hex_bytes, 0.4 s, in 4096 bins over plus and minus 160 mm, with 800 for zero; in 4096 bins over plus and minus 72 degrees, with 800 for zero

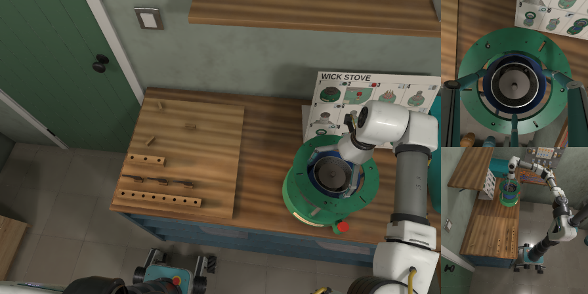R 316 804 312, 0 100 0, 90 0 -43, 144, tips 0 -79 201, 68 40 201, -67 39 202. Base. Camera 1893, -4 89 45, 100 4 0

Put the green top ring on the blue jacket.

7FE8018178008008000028008D08426F376189990C76288D800800800
